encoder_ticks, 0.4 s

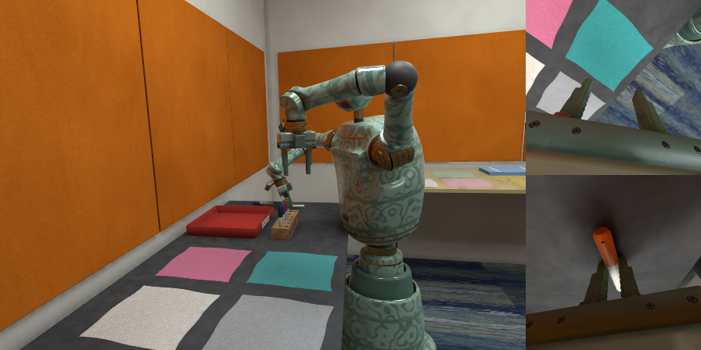R joints 50 92 -68 114 123 -95 69, 276 -444 16, -36 12 -92, -33 -94 0, 16. L joints -9 138 32 112 161 -92 -23, 431 274 320, -1 -2 -100, -100 0 1, 60. Torso joints 255. Base. Camera 707 1296 493, -16 -97 -17, -98 17 -5
2615,3091,1273,3349,3444,965,2830,16,1947,3613,2415,3319,3879,998,1781,60,255,0,0,2048

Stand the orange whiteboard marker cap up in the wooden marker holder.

2630,3105,1295,3373,3455,938,2844,0,1947,3613,2415,3319,3879,998,1781,60,255,0,0,2048
